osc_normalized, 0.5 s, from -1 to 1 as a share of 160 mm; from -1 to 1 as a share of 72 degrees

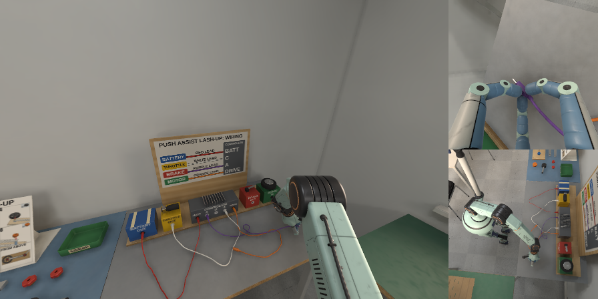R 485 -386 33, -2 -52 -85, 8 85 -52, 9, tips 0 -11 131, 12 5 132, -12 5 132. Base. Head -19 23. Camera 61 179 739, 87 -30 -39, -33 -94 0

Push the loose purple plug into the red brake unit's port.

[0.233, 0.256, 0.265, 0.015, -0.057, 0.385, 1.00, 0.000, 0.008, -0.003, -0.020, -0.002, -0.014, 0.019, -0.002, -0.013, 0.000, 0.000, 0.000, 0.000, 0.000]
